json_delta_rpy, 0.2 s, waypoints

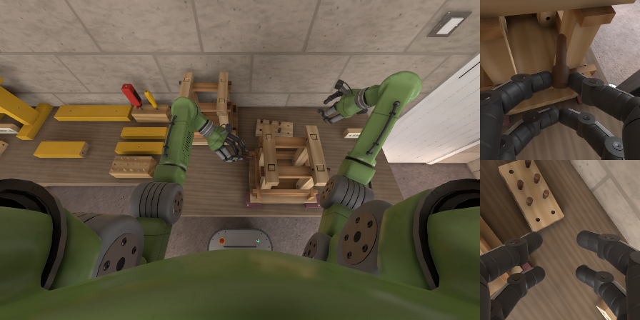R 582 -340 291, 50 25 -83, 76 -58 28, 30, tips 18 -23 147, 18 23 147, -18 23 147, -18 -23 147. L 420 2 207, -32 -69 -65, -94 32 12, 10, tips 18 13 146, 18 -13 146, -18 -6 144, -18 5 143. Base. Head 0 63. Camera 97 -1 812, 45 0 -89, 0 -100 0

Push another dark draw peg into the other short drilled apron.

{"right": {"position": {"x": -0.1, "y": 0.0, "z": 0.0}, "thumb": {"thumb_x": 0.0, "thumb_y": -0.6, "thumb_z": 0.0}, "index": {"index_x": 0.0, "index_y": -0.1, "index_z": 0.1}, "middle": {"middle_x": 0.0, "middle_y": 0.3, "middle_z": 0.1}, "ring": {"ring_x": 0.0, "ring_y": -0.3, "ring_z": 0.1}}, "left": {"position": {"x": -29.0, "y": 4.6, "z": -57.2}, "rotation": {"roll": 5.2, "pitch": 12.8, "yaw": 6.1}, "grip": 0.00, "thumb": {"thumb_x": 0.0, "thumb_y": -11.7, "thumb_z": -5.5}, "index": {"index_x": 0.0, "index_y": 17.0, "index_z": -7.9}, "middle": {"middle_x": 0.0, "middle_y": 11.8, "middle_z": -5.9}, "ring": {"ring_x": 0.0, "ring_y": -10.7, "ring_z": -5.0}}, "base": {"forward": 0.0, "left": -0.2, "turn_left": 0.0}}
